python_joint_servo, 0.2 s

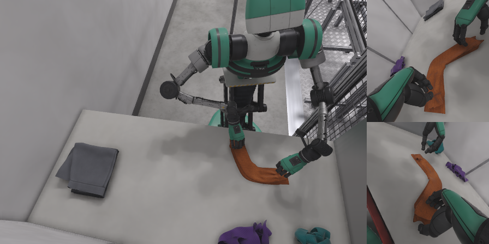R joints 41 59 -75 134 18 -69 67, 348 -111 870, -3 1 -100, 97 23 -3, 56, tips 15 11 125, 21 82 125, 4 82 125, -13 83 122, -28 85 109. L joints 44 22 -36 81 64 -77 -41, 534 67 918, -1 0 -100, -33 94 0, 3, tips 15 -38 124, 21 -56 125, 4 -56 125, -13 -57 122, -28 -59 109. Torso joints 322. Base. Camera 818 -356 1950, -49 -4 -87, 5 100 -8
right.servo_j([0.711, 1.023, -1.308, 2.338, 0.319, -1.211, 1.176])
right.gripper.move(0.056)
right.move_thumb(0.015, 0.011, 0.125)
right.move_index(0.021, 0.082, 0.125)
right.move_middle(0.004, 0.082, 0.125)
right.move_ring(-0.013, 0.083, 0.122)
right.move_little(-0.028, 0.085, 0.109)
left.servo_j([0.774, 0.386, -0.629, 1.413, 1.119, -1.340, -0.708])
left.gripper.move(0.003)
left.move_thumb(0.015, -0.038, 0.124)
left.move_index(0.021, -0.056, 0.125)
left.move_middle(0.004, -0.056, 0.125)
left.move_ring(-0.013, -0.057, 0.122)
left.move_little(-0.028, -0.059, 0.109)
torso.move(0.322)
base.move(0.000, 0.000, 0.000)

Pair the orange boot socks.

right.servo_j([0.702, 1.005, -1.315, 2.318, 0.279, -1.202, 1.184])
right.move_thumb(0.015, 0.012, 0.125)
right.move_index(0.021, 0.083, 0.125)
right.move_ring(-0.012, 0.082, 0.122)
right.move_little(-0.027, 0.084, 0.109)
left.servo_j([0.772, 0.407, -0.620, 1.418, 1.137, -1.357, -0.736])
left.move_index(0.021, -0.055, 0.125)
left.move_middle(0.004, -0.057, 0.125)
left.move_little(-0.028, -0.058, 0.109)
